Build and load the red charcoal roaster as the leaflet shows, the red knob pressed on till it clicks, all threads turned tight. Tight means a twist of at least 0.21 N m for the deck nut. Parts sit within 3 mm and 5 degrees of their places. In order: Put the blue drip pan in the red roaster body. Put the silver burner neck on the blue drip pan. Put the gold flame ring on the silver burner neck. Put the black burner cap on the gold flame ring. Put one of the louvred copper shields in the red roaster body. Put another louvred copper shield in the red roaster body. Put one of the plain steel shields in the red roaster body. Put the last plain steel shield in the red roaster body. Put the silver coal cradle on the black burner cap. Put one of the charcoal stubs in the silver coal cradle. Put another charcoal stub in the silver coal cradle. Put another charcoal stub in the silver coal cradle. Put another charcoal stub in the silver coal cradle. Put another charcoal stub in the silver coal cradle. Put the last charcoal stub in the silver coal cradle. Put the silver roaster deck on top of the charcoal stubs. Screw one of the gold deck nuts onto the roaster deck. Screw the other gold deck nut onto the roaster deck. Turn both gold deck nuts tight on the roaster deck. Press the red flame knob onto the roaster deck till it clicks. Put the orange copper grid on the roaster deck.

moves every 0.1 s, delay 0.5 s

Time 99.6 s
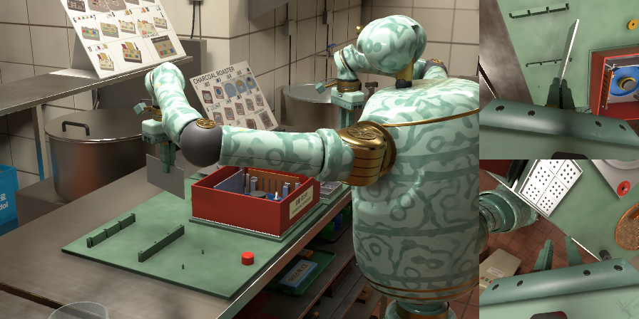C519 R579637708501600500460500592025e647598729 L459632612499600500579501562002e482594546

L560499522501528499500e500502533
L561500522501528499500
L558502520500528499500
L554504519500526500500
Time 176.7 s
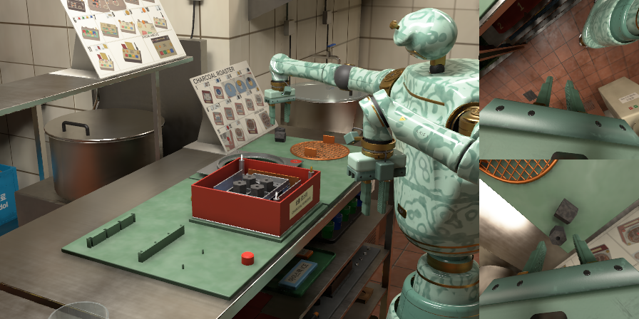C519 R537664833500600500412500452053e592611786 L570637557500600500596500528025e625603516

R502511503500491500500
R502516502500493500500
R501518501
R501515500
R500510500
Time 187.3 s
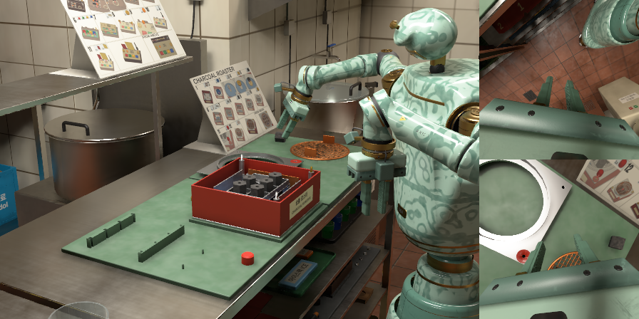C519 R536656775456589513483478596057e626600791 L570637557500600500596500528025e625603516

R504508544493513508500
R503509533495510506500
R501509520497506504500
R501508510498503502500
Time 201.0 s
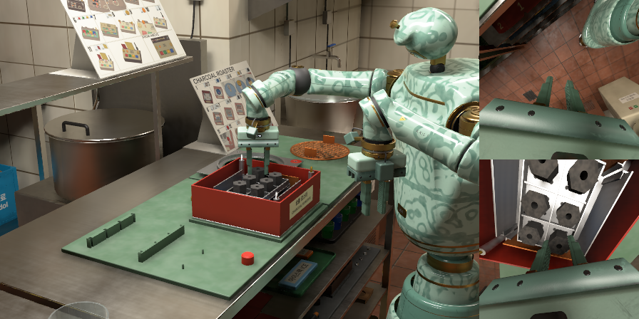C519 R512655667500600500400500499034e544602732 L570637557500600500596500528025e625603516

R501501500500500500507
hold
hold
R500493501
R500484501
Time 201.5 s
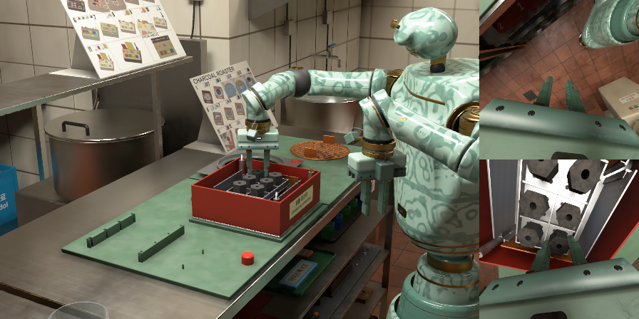C519 R512656667500600500400500499034e544603732 L570637557500600500596500528025e625603516

R503475508
R508471522500498499500
R513478538500497499500
R517492551501495499500
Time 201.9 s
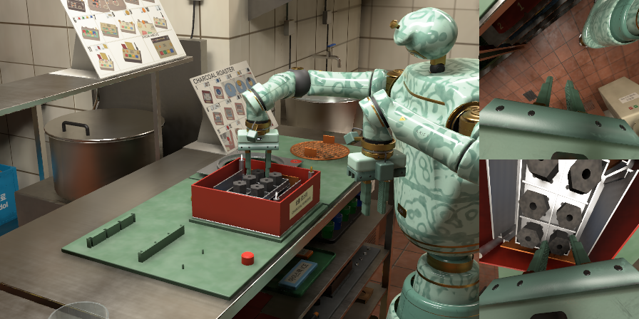C519 R512656667500600500400500499041e544603732 L570637557500600500596500528025e625603516

R520504558501495498500
R521509560501494498500
R521511561501494498500
R522511561501494498500
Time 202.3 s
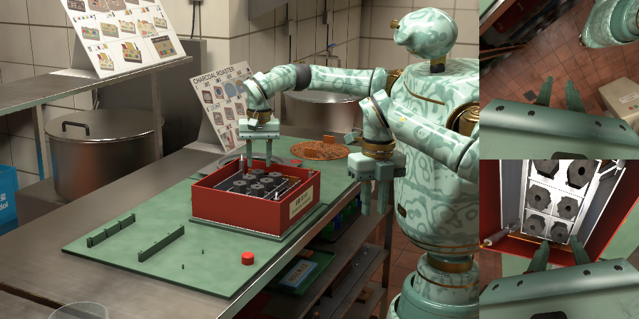C519 R514648671500600500400500498041e545598736 L570637557500600500596500528025e625603516

R522511560501494498500
R521510560501494498500
R521510560501495498500
R521511561500495498500
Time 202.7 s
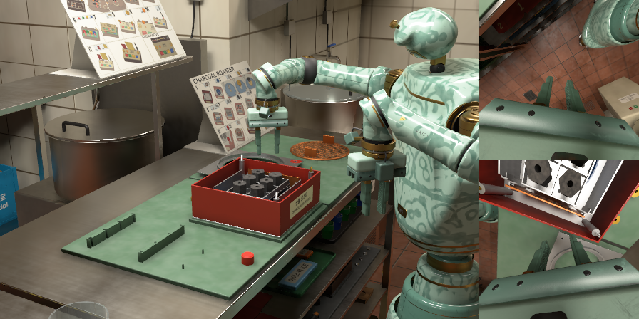C519 R521647693502600500400502491041e555598756 L570637557500600500596500528025e625603516

R521512559500494498500
R520514555501495498500
R516518546501496498500
R512521534501497499500
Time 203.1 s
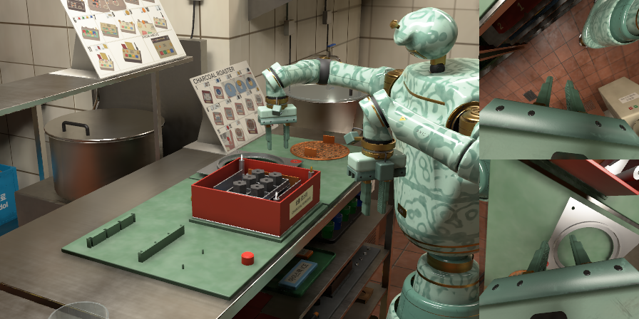C519 R530651717503600501402503482041e571603774 L570637557500600500596500528025e625603516

R508521522501498499500
R504517510
R501511503
hold
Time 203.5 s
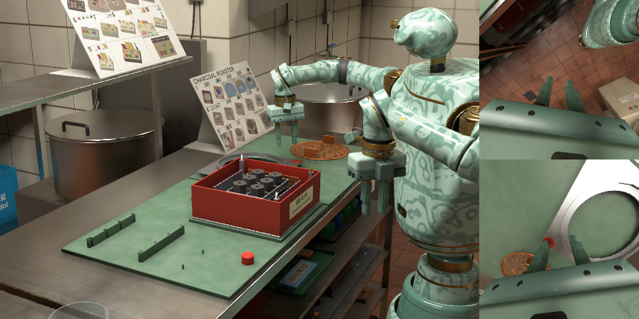C519 R538656741505600501403506475041e592605786 L570637557500600500596500528025e625603516

hold
hold
R500500500500499500540
R500500500500499500540
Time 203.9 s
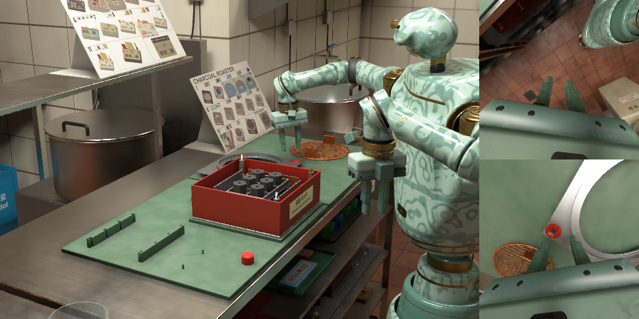C519 R542665751507600502404507472041e599605788 L570637557500600500596500528025e625603516

R500500500500500500540
R501499500500500500528
hold
hold
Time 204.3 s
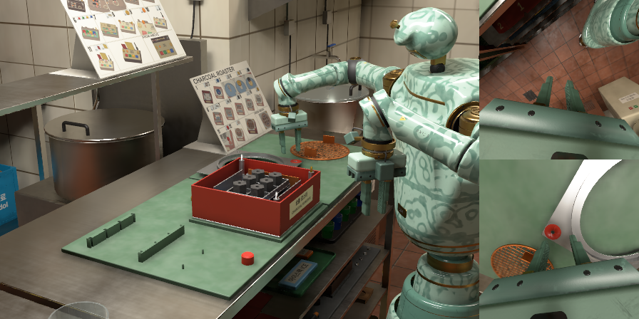C519 R542666751507600502404507472041e599606788 L570637557500600500596500528025e625603516

R500503497500501500500
R501509492
R502515491
R502519495
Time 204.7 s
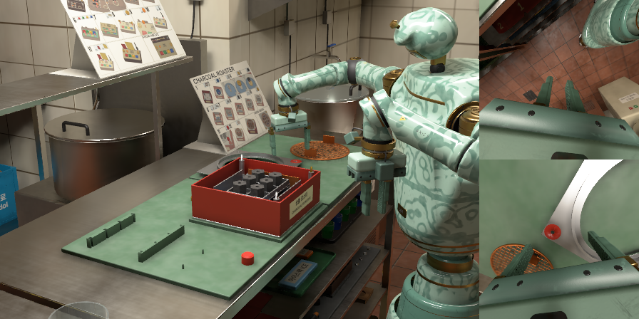C519 R542666751507600502404507472108e599606788 L570637557500600500596500528025e625603516

R501519499
R500515500
R500509500
R500504500
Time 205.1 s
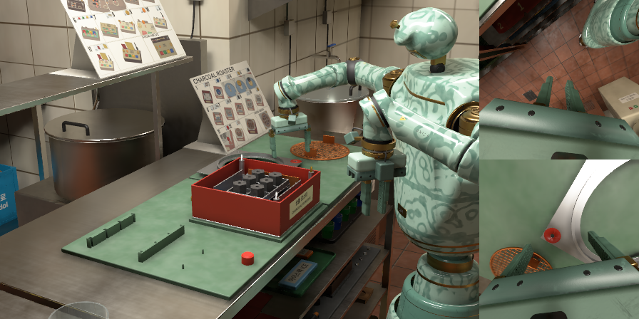C519 R542668749507600502404507472108e598606788 L570637557500600500596500528025e625603516

hold
hold
hold
R501499500500500501460
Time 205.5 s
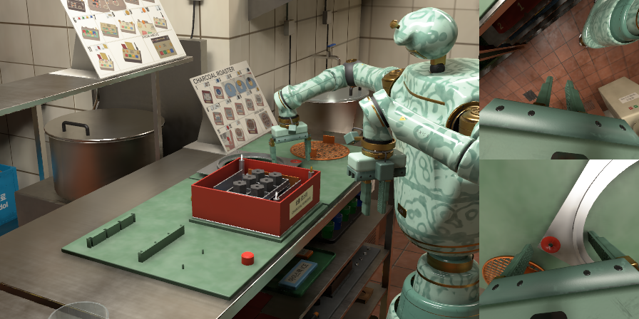C519 R542676749507600502404508472108e597607788 L570637557500600500596500528025e625603516

R501499500500500501460
R501500500500500500460
R500500500500500500490
R500494500500500500490
R500485500500500500490
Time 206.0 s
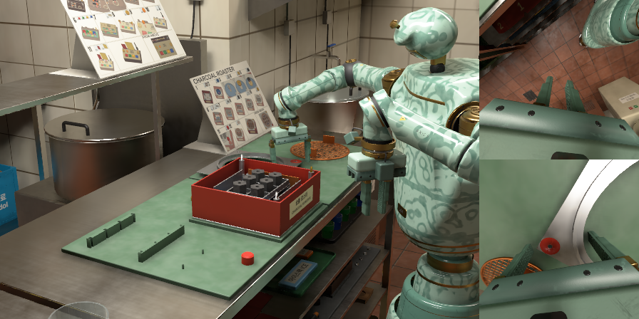C519 R542676749507600502404507472105e597607787 L570637557500600500596500528025e625603516

R499470498
R499454495
R499441489
R500438482
R500445470499500503500
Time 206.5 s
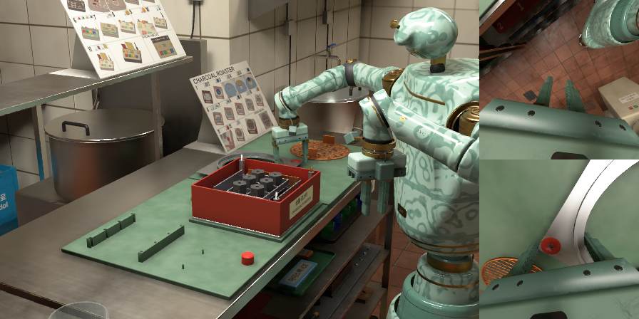C519 R542676749507600502404508472088e597607788 L570637557500600500596500528025e625603516

R500455458
R501467448
R502480441e462487480
R502491438498499503500
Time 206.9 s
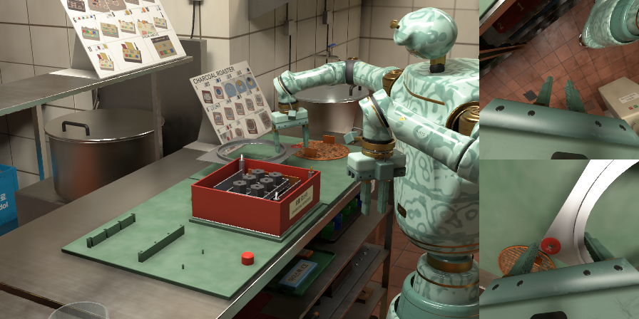C519 R543660747509600503404510473088e596605787 L570637557500600500596500528025e625603516

R502496436
R503498436
R503499436
R503498436
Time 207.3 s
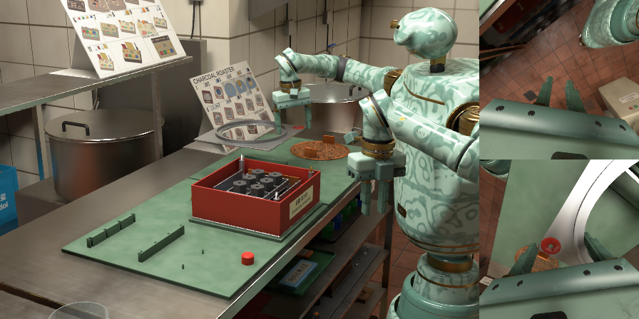C519 R543642731509600503404509474088e585602783 L570637557500600500596500528025e625603516

R502498436498499504500
R502498438
R502498441
R502500448
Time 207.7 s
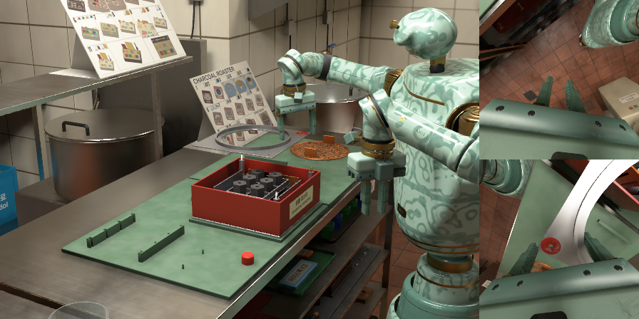C519 R544640706509600503404509473088e567598770 L570637557500600500596500528025e625603516

R502502458
R502505471e491507475
R500508485
R499507495
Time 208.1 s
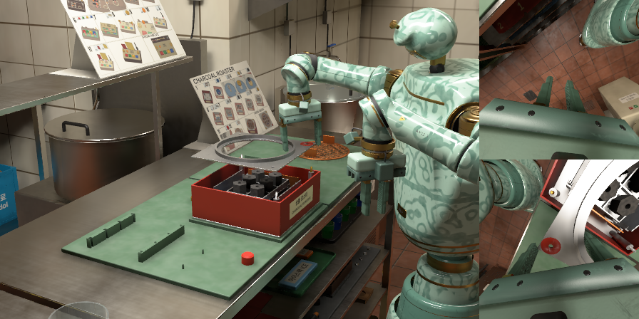C519 R544640680508600503404508472088e552594749 L570637557500600500596500528025e625603516

R499502499
hold
R500498500499500504500
R500498500
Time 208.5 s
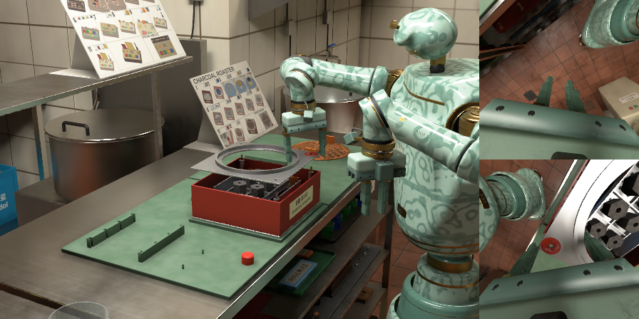C519 R545642663507600503404508472088e545594733 L570637557500600500596500528025e625603516

hold
R500498500499500503500
hold
hold
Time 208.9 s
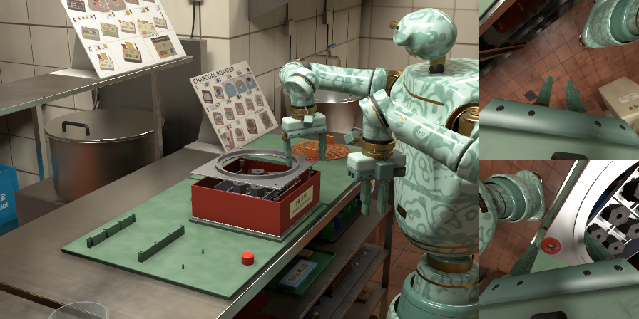C519 R545644661507600502404508472088e544596732 L570637557500600500596500528025e625603516

R501501500
R501505500
R501506501
R501504501
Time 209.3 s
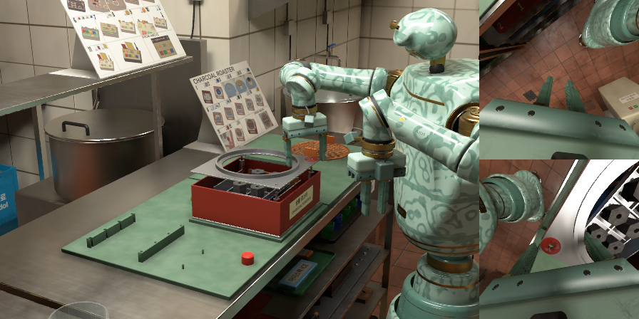C519 R545645661506600502404506472088e544596732 L570637557500600500596500528025e625603516

R501501500
hold
hold
hold
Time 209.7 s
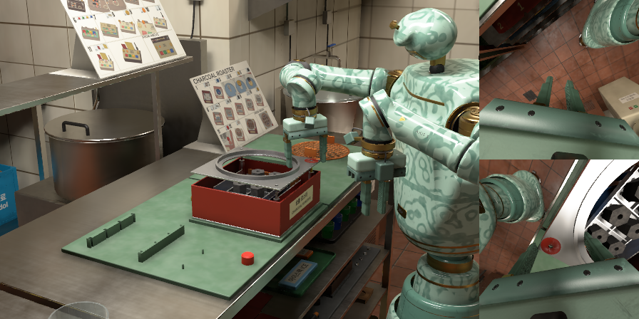C519 R545646661506600502404506472088e544598732 L570637557500600500596500528025e625603516

R499498500500500502500
R499498500500500501500
R499499500
R500501500
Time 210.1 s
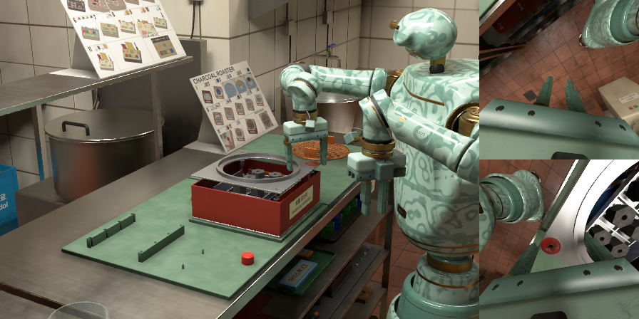C519 R546648661506600502404506472088e544599733 L570637557500600500596500528025e625603516

R500502501
R500503501
R500503500499500502500
R500503499
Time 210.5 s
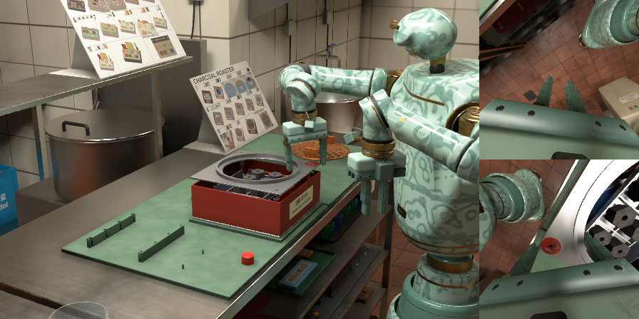C519 R545648661507600503404508472088e544599732 L570637557500600500596500528025e625603516

R500503500
R500503500
R500503500
R500503500
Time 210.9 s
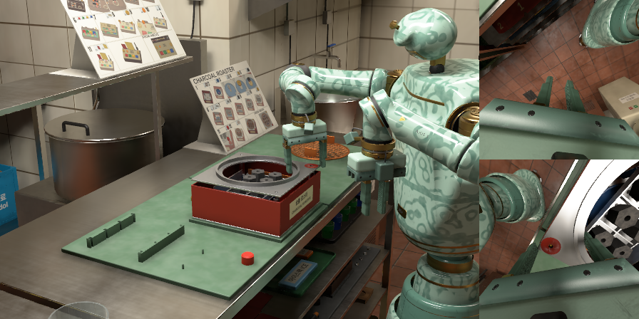C519 R545650662507600502404508472088e544600732 L570637557500600500596500528025e625603516

R500503500
R500504500
R501498500
hold
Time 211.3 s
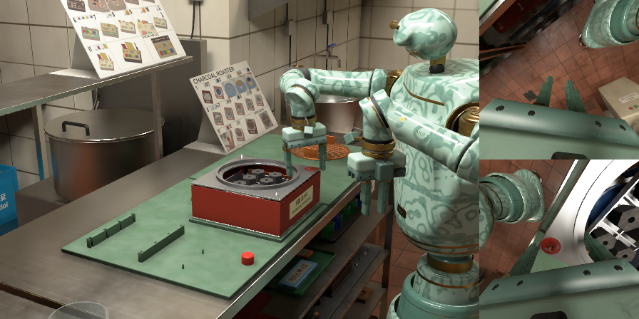C519 R545652662508600502404508472088e544602733 L570637557500600500596500528025e625603516

R500498500
hold
hold
hold
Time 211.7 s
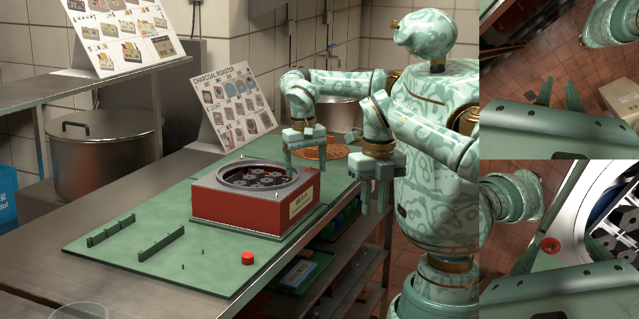C519 R545653662508600502404508472088e544602733 L570637557500600500596500528025e625603516

R500499500500500500522
R500499500
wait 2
R500494500
R500484500
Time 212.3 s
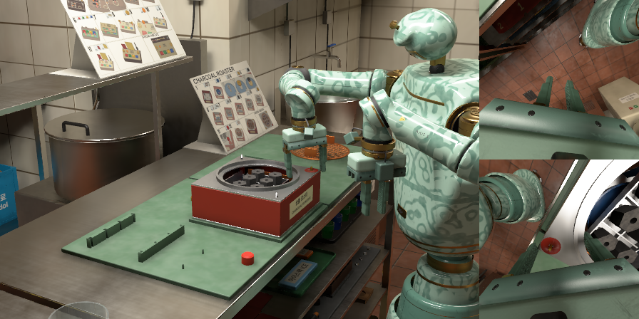C519 R545653662507600502404508472088e544602733 L570637557500600500596500528025e625603516

R500474500500500502500
R500468500499500505500
R499470500498500505500
R499478500499500504500
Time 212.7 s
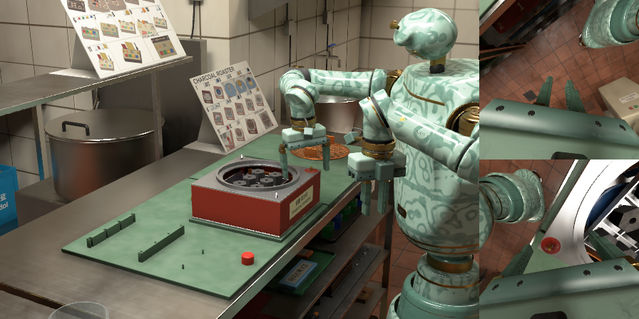C519 R545653662508600502404508472110e544602732 L570637557500600500596500528025e625603516

R499487500
R501494499500500501500
hold
hold
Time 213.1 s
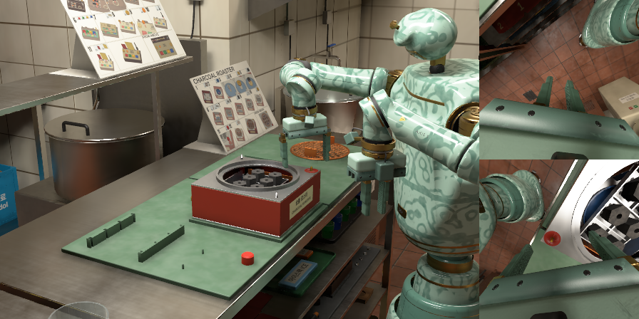C519 R545643661504600502404505472110e545595733 L570637557500600500596500528025e625603516

R500500501
B501502500
B506506500
B512512500
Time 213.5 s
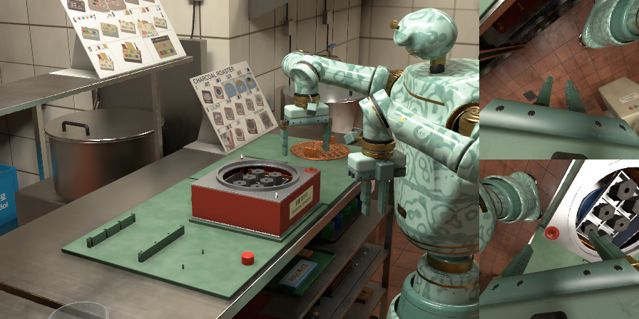C519 R545637661501600501404501472110e546590733 L570637557500600500596500528025e625603516

B517518500
B521523500
B522524501
B521523501
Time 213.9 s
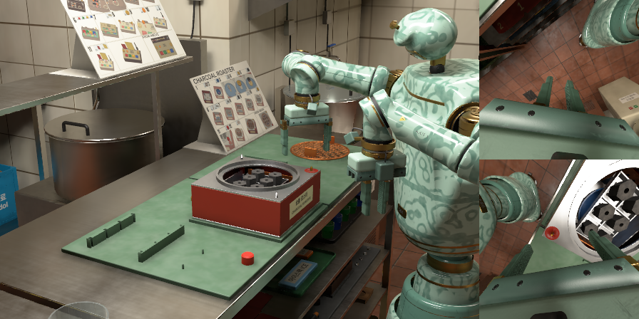C519 R545637661500600501404500472110e546590733 L570637557500600500596500528025e625603515

B518519500
B514514500
B508508500
hold
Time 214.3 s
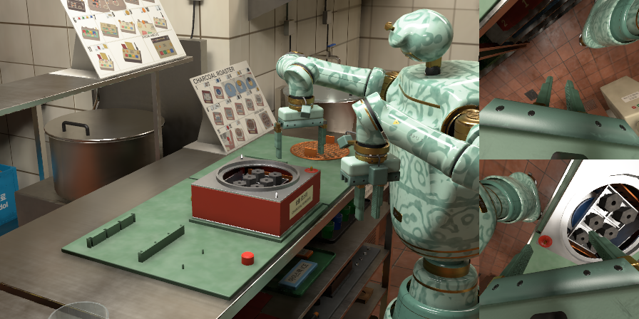C519 R539637654500600500404501472110e540590725 L565637550500600500596500528025e620603508

R502499501
hold
hold
hold
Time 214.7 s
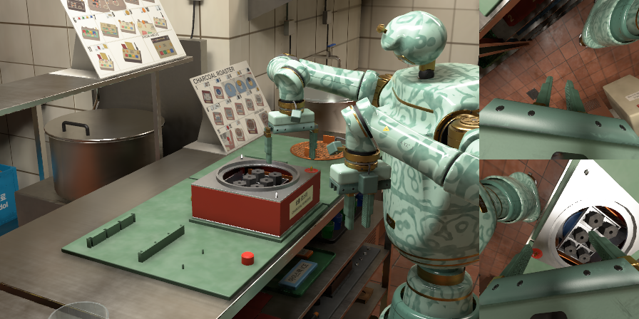C519 R533637644501600501404501472110e534590716 L558637540500600500596500528025e613603499

hold
hold
R492500507500500500460
R482500515500499500460
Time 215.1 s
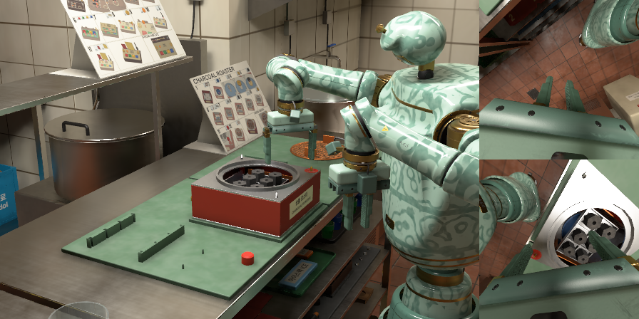C519 R532637644500600501404500472110e533590715 L558637540500600500596500528025e613603498

R470500526500498500460
R460500535500498500474
R454501540500498500500
R452501541
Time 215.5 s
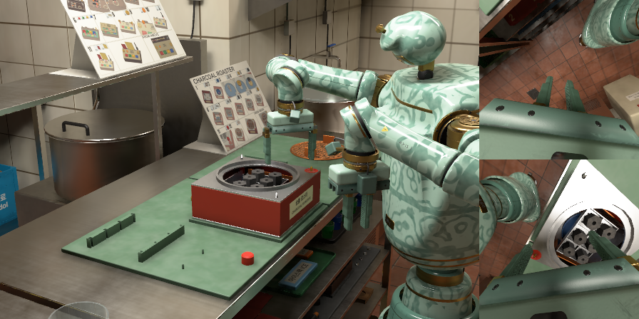C519 R532637643500600501404501472110e533590715 L558637539500600500596500528025e613603498

R451500542500498501500
R451501542500498501500
R451503542500498501500
R452508541500498501500
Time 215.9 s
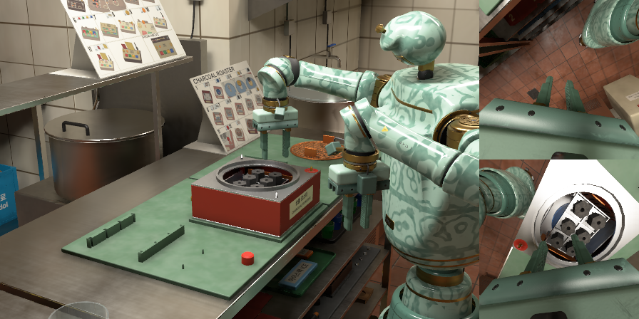C519 R521637653501600500405501470045e535593723 L558637539500600500596500528025e613603498

R456519538500498501500
R461532533501498501500
R471544525e497533494
R480550516500499501500
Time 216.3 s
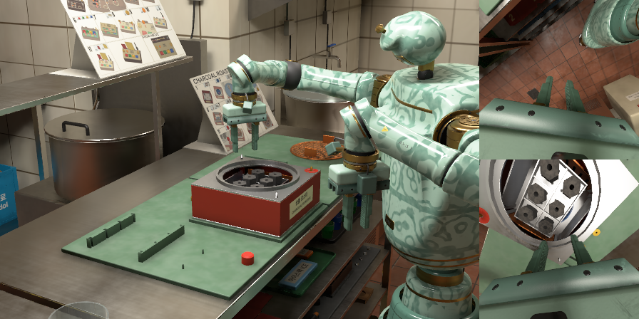C519 R501638670501600500405501467045e538598730 L558637539500600500596500528025e613603498

R489547509
R495539503
R499528500
R500518499
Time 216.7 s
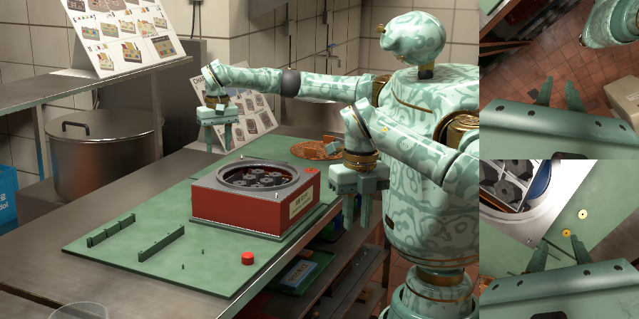C519 R482645686501600500406501465045e538605730 L558637539500600500596500528025e613603498

R500508500
hold
hold
R503505501
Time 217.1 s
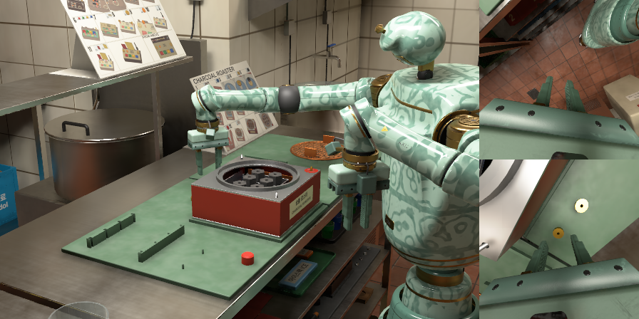C519 R477664691501600499407501464045e538617729 L558637540500600500596500528025e613603498

R504511503
R503515503
R501515501
R501513500
